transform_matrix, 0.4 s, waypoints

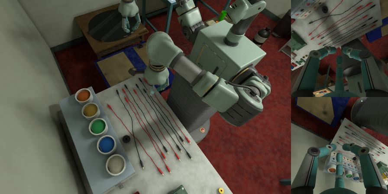R 367 -366 1222, 0 0 -100, 0 100 0, 20, tips 0 -18 147, 16 9 146, -16 9 146. L 452 14 1210, 0 0 -100, 0 -100 0, 20, tips 0 18 147, 16 -9 147, -16 -9 147. Base. Camera 678 295 1788, -26 -40 -88, -86 51 2
right matrix: -1.000 -0.001 -0.003 0.367 -0.001 1.000 -0.002 -0.366 0.003 -0.002 -1.000 1.222; gripper: 0.020; thumb: 0.000 -0.018 0.147; index: 0.016 0.009 0.146; middle: -0.016 0.009 0.146
left matrix: 1.000 0.001 -0.003 0.452 0.001 -1.000 -0.002 0.014 -0.003 0.002 -1.000 1.210; gripper: 0.020; thumb: 0.000 0.018 0.147; index: 0.016 -0.009 0.147; middle: -0.016 -0.009 0.147
base: 0.000 0.000 0.000

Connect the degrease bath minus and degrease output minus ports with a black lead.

right matrix: -1.000 0.000 -0.002 0.366 0.000 1.000 0.002 -0.370 0.002 0.002 -1.000 1.221; gripper: 0.019; thumb: 0.000 -0.018 0.146
left matrix: 1.000 0.000 -0.002 0.451 0.000 -1.000 0.001 0.009 -0.002 -0.001 -1.000 1.211
base: 0.000 -0.001 -0.001
